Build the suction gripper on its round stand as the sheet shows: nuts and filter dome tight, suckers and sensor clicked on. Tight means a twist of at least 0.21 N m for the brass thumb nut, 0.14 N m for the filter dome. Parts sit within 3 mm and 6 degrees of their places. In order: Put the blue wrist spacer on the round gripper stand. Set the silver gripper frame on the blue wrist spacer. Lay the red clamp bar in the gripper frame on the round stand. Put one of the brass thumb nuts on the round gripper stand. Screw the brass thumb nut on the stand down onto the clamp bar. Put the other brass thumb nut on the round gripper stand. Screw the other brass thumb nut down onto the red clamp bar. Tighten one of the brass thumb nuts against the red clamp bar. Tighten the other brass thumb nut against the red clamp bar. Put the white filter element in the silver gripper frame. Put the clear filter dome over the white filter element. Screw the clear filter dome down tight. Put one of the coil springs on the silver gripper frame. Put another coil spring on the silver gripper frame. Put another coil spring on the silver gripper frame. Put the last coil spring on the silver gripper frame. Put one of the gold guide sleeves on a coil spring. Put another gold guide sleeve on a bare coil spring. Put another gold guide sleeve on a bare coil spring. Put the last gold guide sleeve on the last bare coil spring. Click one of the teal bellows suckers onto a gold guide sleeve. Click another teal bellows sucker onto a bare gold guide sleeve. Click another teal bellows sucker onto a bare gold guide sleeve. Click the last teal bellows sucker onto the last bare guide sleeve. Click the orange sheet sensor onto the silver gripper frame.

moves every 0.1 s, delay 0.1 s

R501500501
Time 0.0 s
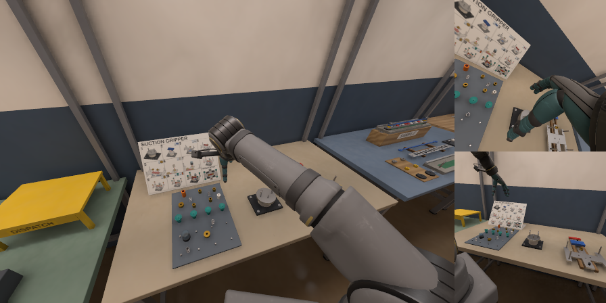C534 R498584343500600500510500599081t513490603i518589604m503590605e544551254

B501497502
B503491506
B507481511
B510470517
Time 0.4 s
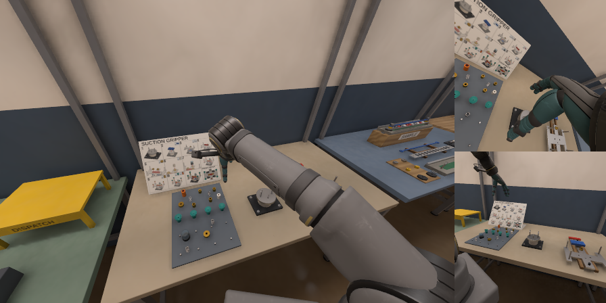C534 R498584343500600500510500599081t513490603i518589604m503590605e545551254

B514460523
B517452529
B520446534
R501500501 B523440537
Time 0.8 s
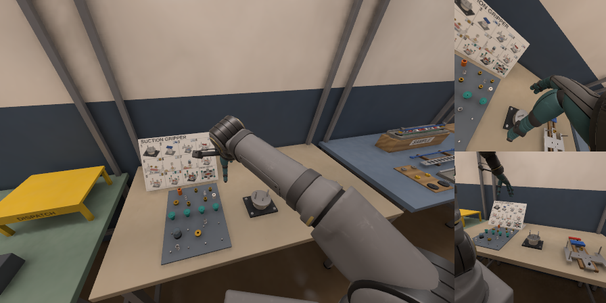C535 R499586349500600500510500599081t513490603i518589604m503590605e543552260

B525435539
B526431541
B526430543
B526430543
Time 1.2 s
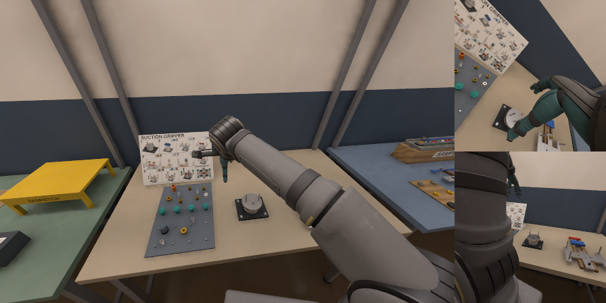C535 R499584348500600500507500600081t513490603i518589604m503590605e545550260

B525432542
B524435539
B522440537
B520446533
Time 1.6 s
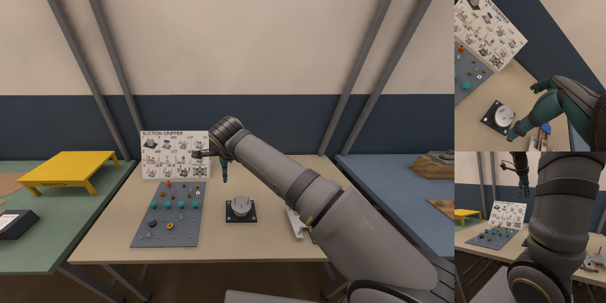C534 R500585347500600500511500599081t513490603i518589604m503590605e546551259

B517453529
B514461523
B511471518
B507481511
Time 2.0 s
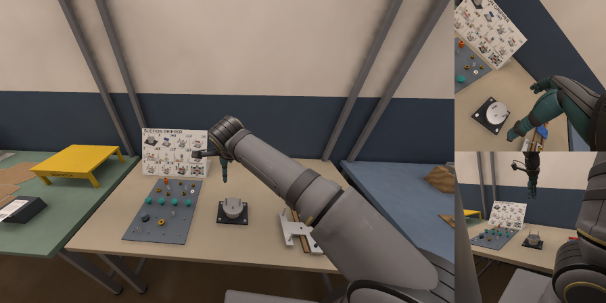C535 R505586349500600500509500600081t513490603i518589604m503590605e550553260

B503491505
hold
hold
hold
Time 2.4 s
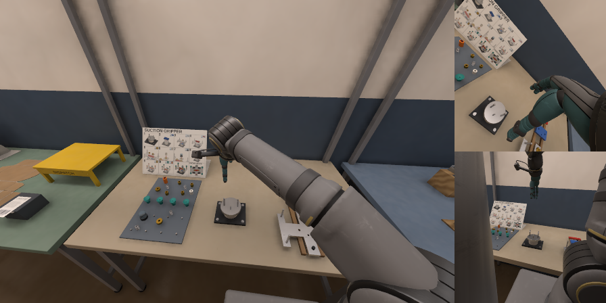C534 R499581347500600500511500599081t513490603i518589604m503590605e544547258

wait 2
R501500501
R503500503
R506501505499499499500
R510501509499499498500
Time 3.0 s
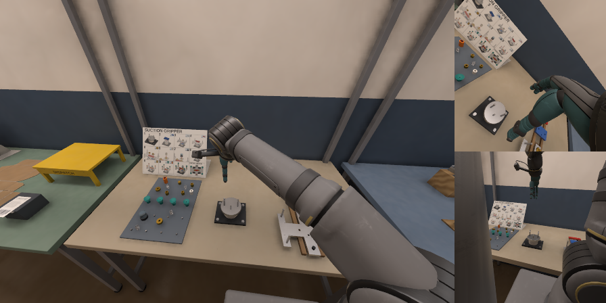C534 R499581347500600500511500599081t513490603i518589604m503590605e544547258

R514503512499499497500
R519504517499499497500
R524506521498498497500
R529508525497498497500
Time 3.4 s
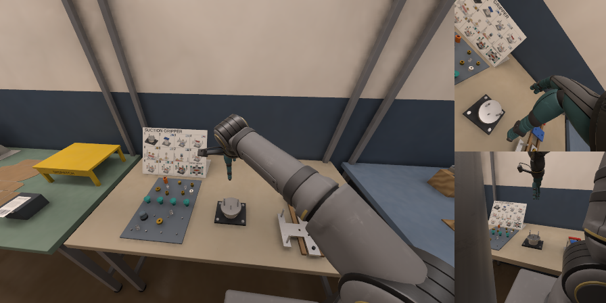C534 R503582350503600499510501600081t513490603i518589604m503590605e543547258

R534511528497498496500
R539514531497498496500e485502513
R546517534497498497500e489503518
R553520536497497498500e494504523
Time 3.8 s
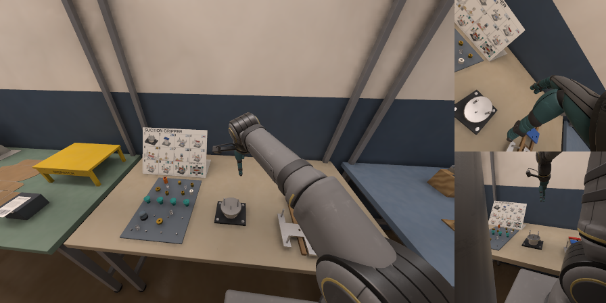C534 R513585358507600496507504600081t513490603i518589604m503590605e538548261

R563524539496498499500e498506528
R569526538497498500500e504507530
R574526534498499501500e509508530
R578526531499500503500e515508529
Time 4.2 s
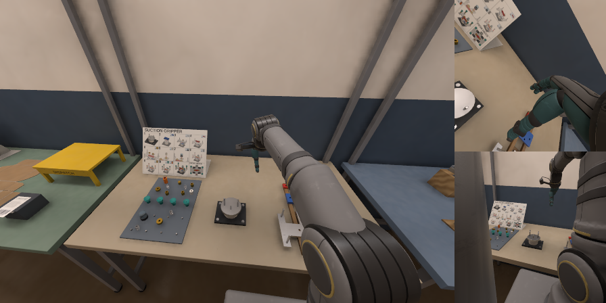C534 R531592369509599492505508600081t513490603i518589604m503590605e536549268

R582526526500501503500e519508527
R583525522502501504500e524509524
R583524516503502504500e527509520
R581521511504503504500e529509517
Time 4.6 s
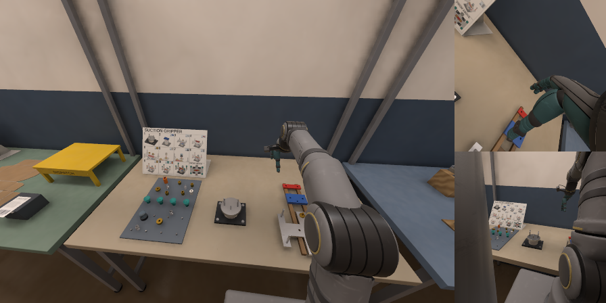C534 R555600377505599491505508600081t513490603i518589604m503590605e541552277

R577519506504503503500e529509513
R570516503505503503500e528508509
R562514500505503502500e525507506
R552510498505503502500e521506503
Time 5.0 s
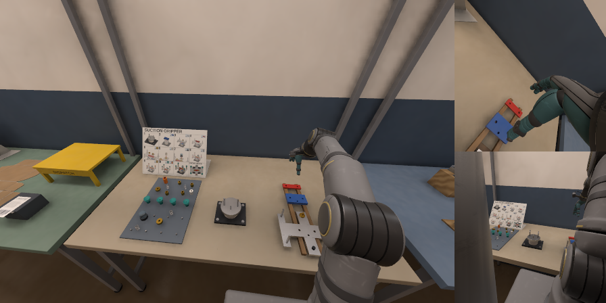C534 R578606380502600496507504600081t513490603i518589604m503590605e550555282

R541508497504503501500e517505502
R529505497
R517503498
R508501499501501500500
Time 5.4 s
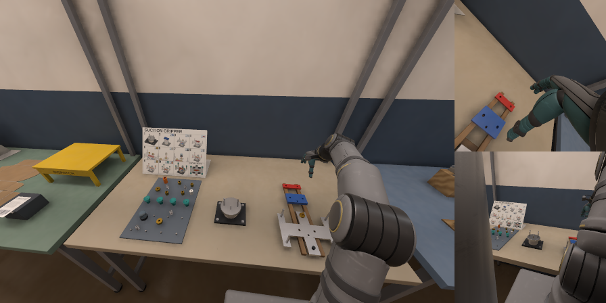C534 R590608379500600499510500599081t513490603i518589604m503590605e556556283

hold
hold
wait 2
R500504500e501504500
R500511500e501511500
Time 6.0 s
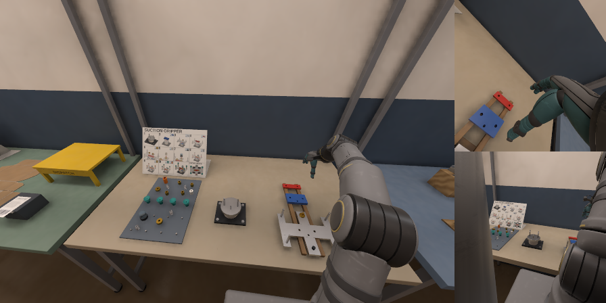C534 R591609379500600500511500599081t513490603i518589604m503590605e556557283

R501521500e501520500
R501529500e500526501
R501534500e500529501
R500534500e500530501
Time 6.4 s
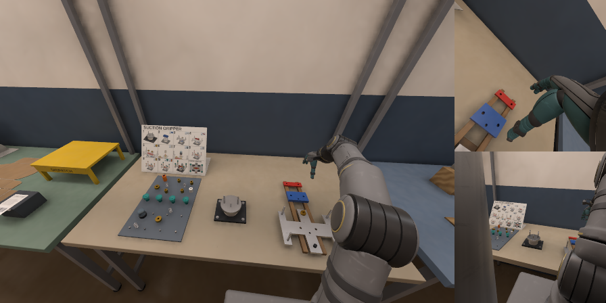C535 R595614379500600500510500600081t513490603i518589604m503590605e562562283

R500532500e500530501
R500531500e500530500
R500529500e500530500
R500530500e501530500
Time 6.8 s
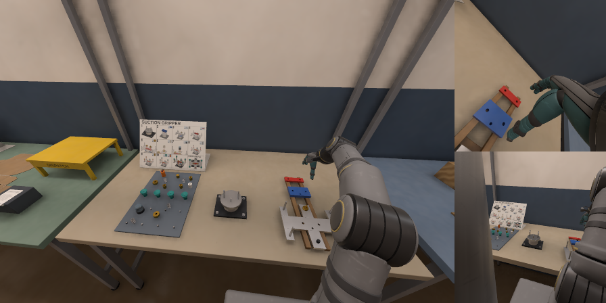C535 R591617376500600500510500599081t513490603i518589604m503590605e557562280

R500529500e500530500
R500529500e500530500
R500526500e500530500
R500519500e500526500
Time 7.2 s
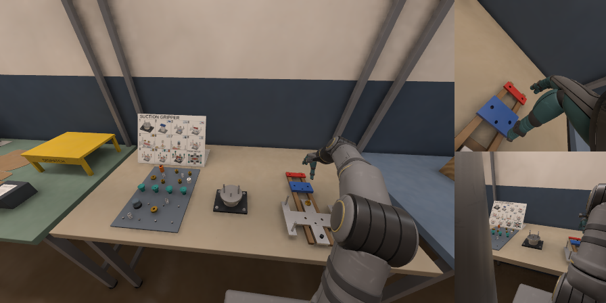C535 R591615385500600500508500600081t513490603i518589604m503590605e559560288

hold
hold
hold
hold
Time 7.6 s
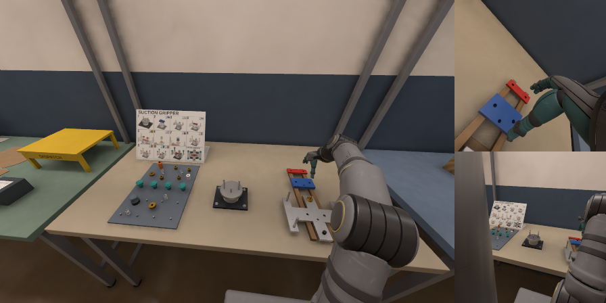C535 R595614382500600500510500600081t513490603i518589604m503590605e561562286

hold
Rt500498500i500503499m500501500
Rt500492496i500509495m500506497
Rt498486492i500515491m500513492
Rt500483488i500516489m500515490
Rt499486489i500515488m500515489
Ri500508492m500511491
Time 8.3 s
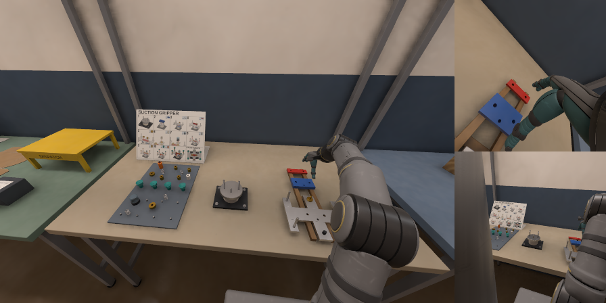C535 R595614382500600500510500600081t512478597i518600599m503600599e561562286

Rt501496496i500506493m500506495
Ri500503496
R501501500t501501501i500498502m500498502
R501514501t500506506i500490508m500492507
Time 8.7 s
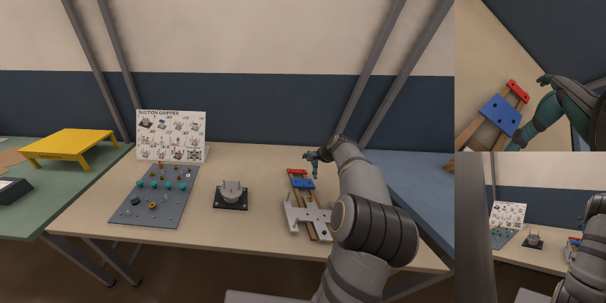C535 R595614382500600500510500600081t512469589i518609591m503610591e561562286

R501530501t500511509i500488509m500488509
R501542501t500511508i500487509m500488509
R500545500t500508505i500487508m500487508
R500534500t500505503i500488507m500487506
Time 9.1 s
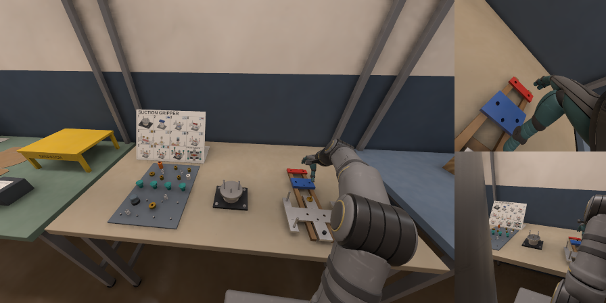C535 R595620383500600500510500600081t513478597i518599599m503600599e562563287

R500520500t500504502i500486504m500487503
R500509500t500505502i500489502m500488501
Rt500506503m500494500
Rt500507503m500496500
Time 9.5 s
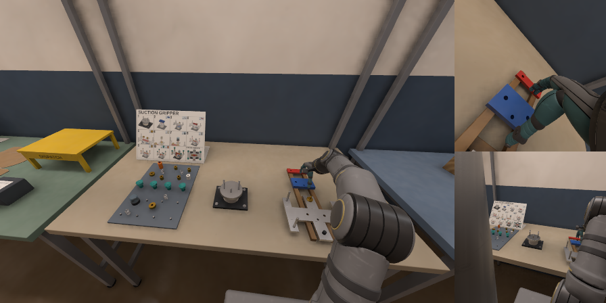C535 R595629383500600500510500600081t513484600i518582605m503585605e563563288

Rt500509503
Rt500508502
Rt500506502i500494501m500496501
Rt500502501i500501500m500499501
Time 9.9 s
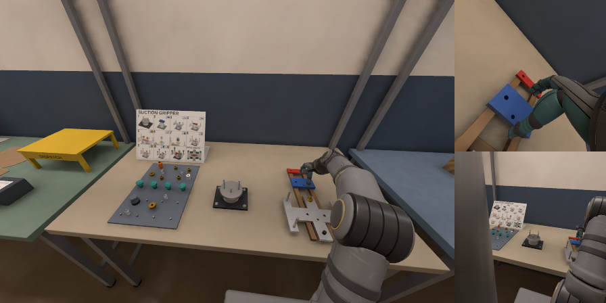C535 R595629383500600500510500600075t513494604i518580605m503581605e563564288

R499505499500499501500t500503500i500501500
R498511498t500501500i500501500m500499500
R498518498499498501500t500506500i500493500m500492500
R498520498t500510500i500489500m500489500
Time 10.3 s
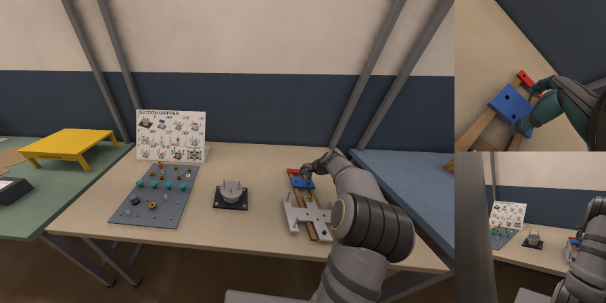C535 R595630383500600500509500600071t513497605i518580606m503580606e563564288

R500516499t500511500i500490500m500490500
R500510500t500509500i500497500m500495500
Rt500499500m500499499
Rt500511500i500492500m500495499
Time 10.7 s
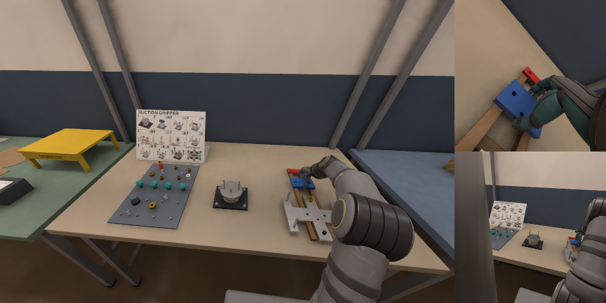C535 R595635382499600499508501600053t513505605i518571606m503571606e564564289

R500501500t501523498i500484498m500491498
Rt502529496i500481497m500490498
Rt502529495i499480497m500488498
Rt502530494i499480496m500488498
R500499500
R499492500
R496482499
